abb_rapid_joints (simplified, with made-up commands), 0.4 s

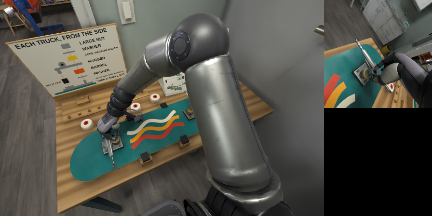R joints 133 6 22 101 30 -37 -112, 438 29 126, 0 0 -100, -16 99 0, 9, tips 12 23 104, 13 51 105, 5 37 62, -8 34 55. Torso joints 789. Base. Head -25 52. Camera 120 -32 635, 56 -26 -79, -42 -91 0
MoveAbsJ [133.0,5.6,21.9,101.0,29.7,-37.5,-112.3], v10, fine, tool0;
g_MoveTo 8.5;
Set_thumb [12.5,23.0,104.4];
Set_index [13.0,51.4,105.5];
Set_middle [5.5,36.8,62.1];
Set_ring [-8.2,34.0,55.4];
Set_torso [788.8];
Set_base [0.0,0.0,0.0];
Set_head [-24.9,51.9];

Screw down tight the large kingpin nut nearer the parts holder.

MoveAbsJ [134.9,16.5,32.8,121.0,52.4,12.3,-96.6], v200, fine, tool0;
g_MoveTo 0.0;
Set_thumb [14.1,39.3,99.5];
Set_index [15.1,39.0,100.6];
Set_middle [5.5,36.8,59.6];
Set_ring [-8.2,34.0,53.4];
Set_base [0.0,0.2,0.0];
